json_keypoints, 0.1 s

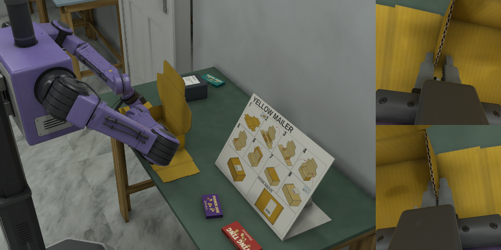R 469 -85 23, 55 -7 -83, -14 -99 0, 6. L 486 143 24, 42 -6 -90, -13 -99 0, 18. Base. Camera -231 -1333 1091, 44 70 -56, 84 -54 -1
{"right": {"points": [402.6, -76.3, 122.9, 470.5, -72.2, 23.2, 466.9, -98.2, 23.1]}, "left": {"points": [435.6, 149.6, 133.0, 483.6, 124.2, 24.3, 488.8, 161.9, 24.4]}, "base": [0.0, 0.0, 0.000]}

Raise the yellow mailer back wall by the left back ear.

{"right": {"points": [402.6, -77.6, 116.5, 470.4, -76.9, 17.0, 467.6, -96.7, 17.0]}, "left": {"points": [443.4, 151.2, 151.3, 479.3, 126.5, 37.8, 484.5, 164.3, 37.7]}, "base": [-0.1, 0.0, 0.000]}
